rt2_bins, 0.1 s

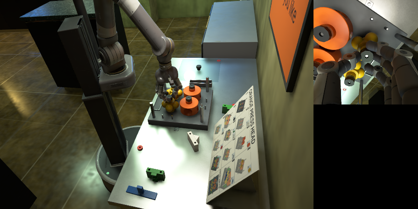R 334 -247 137, 0 0 -100, -100 -7 0, 24, tips 0 -22 175, 30 9 174, 0 25 179, -30 8 173. Base. Camera 252 -1197 863, 1 78 -63, 98 -12 -14

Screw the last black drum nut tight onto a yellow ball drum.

0 128 128 127 127 128 90 243 128 128 128 128 128 128 128 128 128 128 128 128 128 128 128
